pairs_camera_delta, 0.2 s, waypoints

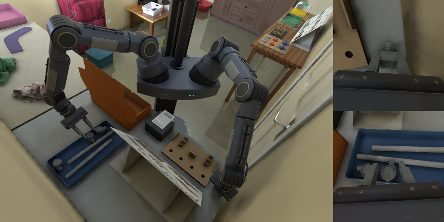R -383 105 901, 54 76 35, -49 63 -61, 47. L 237 365 839, 1 59 81, 58 66 -48, 32. Base. Camera 868, 13 -64 -76

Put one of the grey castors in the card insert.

R: position x=+0 y=+0 z=+0 | L: position x=+27 y=-30 z=+24 rotation rx=+1.3 ry=-2.5 rz=-2.9 grip=-31 | base forward=+0 left=+0 turn_left=+0.0
